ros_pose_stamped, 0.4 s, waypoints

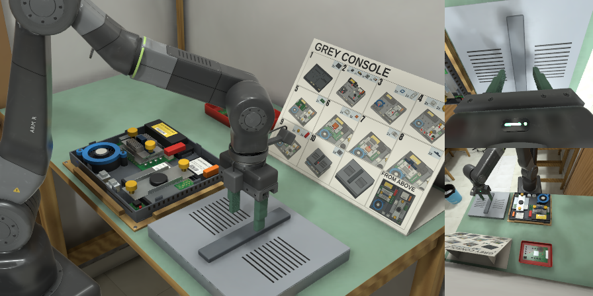R 366 -345 75, 0 0 -100, -13 -99 0, 60. Base. Camera -286 -892 734, 63 58 -52, 68 -73 0
pose: {position: {x: 0.3663, y: -0.3453, z: 0.0750}, orientation: {x: -0.998, y: 0.066, z: -0.002, w: 0.002}}
gripper: {position: 0.0597}
base: {forward: 0.0000, left: 0.0000, turn_left: 0.000}

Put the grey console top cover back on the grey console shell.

pose: {position: {x: 0.3663, y: -0.3455, z: 0.0408}, orientation: {x: -0.998, y: 0.066, z: -0.002, w: 0.002}}
base: {forward: -0.0001, left: -0.0001, turn_left: 0.000}
